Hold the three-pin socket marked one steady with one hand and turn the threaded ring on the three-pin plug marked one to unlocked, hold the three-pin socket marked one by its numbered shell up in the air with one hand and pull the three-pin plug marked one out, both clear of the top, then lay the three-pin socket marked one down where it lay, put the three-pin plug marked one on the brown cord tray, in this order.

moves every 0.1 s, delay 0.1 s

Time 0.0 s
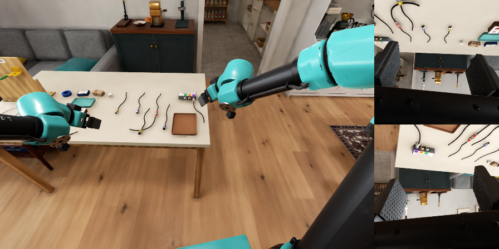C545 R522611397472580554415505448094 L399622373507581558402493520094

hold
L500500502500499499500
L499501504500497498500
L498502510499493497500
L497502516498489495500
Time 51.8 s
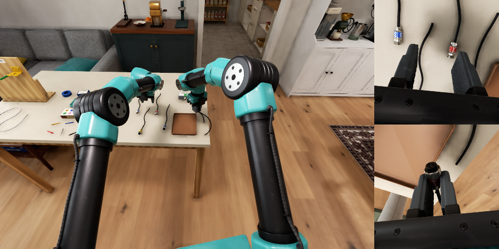C545 R509659431500600499581501559013 L441655452497593536600504497054

R462525500 L488480481509502498500
R469524502 L493485483506502497500
R480522504 L496489487504501498500
R489520505 L498494492502501499500
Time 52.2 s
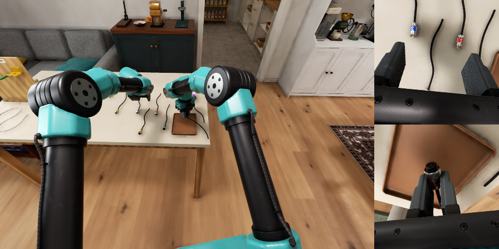C545 R494669431500600499581500559013 L435645444501588548600502495081

R495517504
R497514504 L500500499
R498511503
R498508502 L500500500
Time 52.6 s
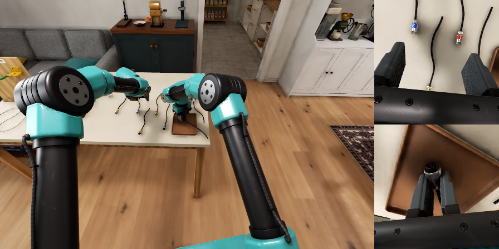C545 R490676433500600499581500559013 L434644442502587550600501494081

R499505502
hold
hold
hold
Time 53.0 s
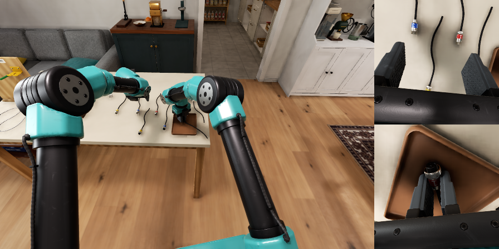C545 R490679434500600500581500559013 L434644442502587550600501494081

R500502500500500500513
hold
hold
hold
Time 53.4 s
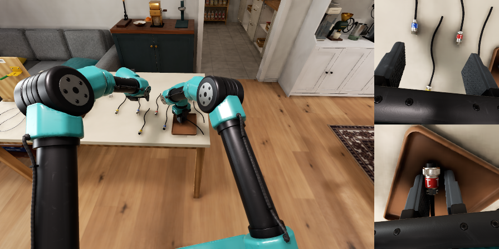C545 R490679434500600500581500559026 L434644442502587550600501494081

hold
hold
R500494500
R500486500
R501476500
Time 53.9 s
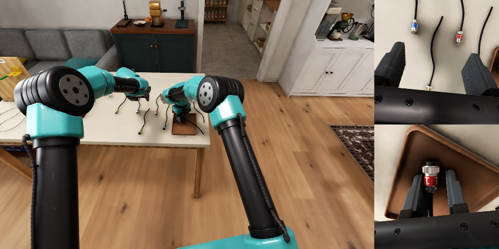C545 R490677434500600500581500559027 L434644442502587550600501494081

R502468500501500499500
R506468501505501499500
R512472502508502500540
R517474502511502500540
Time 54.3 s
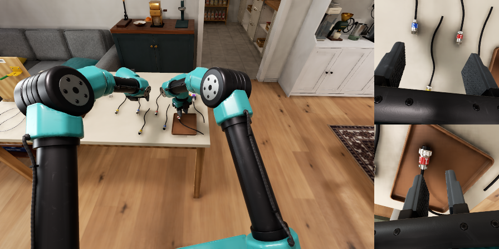C545 R492665434501600505582497558027 L434644442502587550600501494081

R519474501514501501540
R518473497515501503539
R516473492514500504500
R511476488512498505500
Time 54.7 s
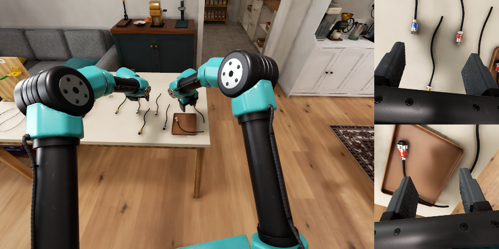C545 R499653434498597525583487555063 L434644442502587550600501494081

R507480487509498506500
R504485488507498505500
R502490490505498504500
R501494493
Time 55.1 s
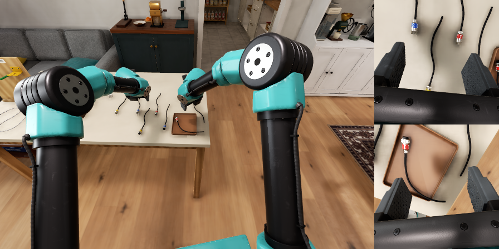C545 R502645428490592538582486555080 L434644442502587550600501494081

R500497497500499501500
R500500500500499501500
hold
R500500500
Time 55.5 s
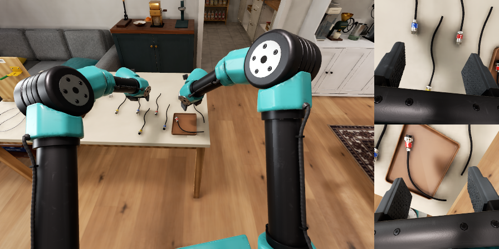C545 R502644427488591539582487556080 L434644442502587550600501494081

hold
hold
hold
hold
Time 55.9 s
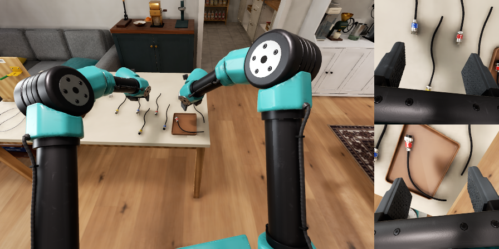C545 R502643427488591539582487556080 L434644442502587550600501494081

hold
hold
hold
hold
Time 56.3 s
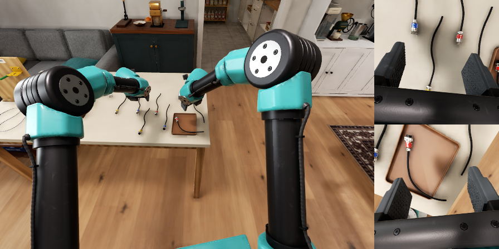C545 R502643427488591539582487556080 L434644442502587550600501494081

done
